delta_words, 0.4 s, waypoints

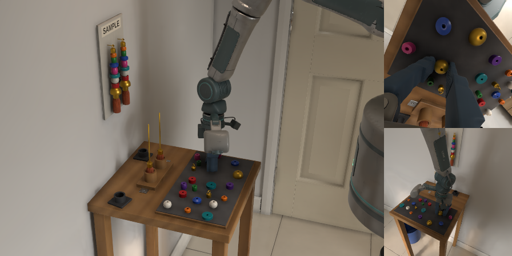R 70 787 1284, 0 99 -12, 2 -12 -99, 29. Base. Camera 1609, 0 45 89, 100 -1 0

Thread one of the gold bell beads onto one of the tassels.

R left 3 up 39 near 1 ccw 1 close 5 B500500500
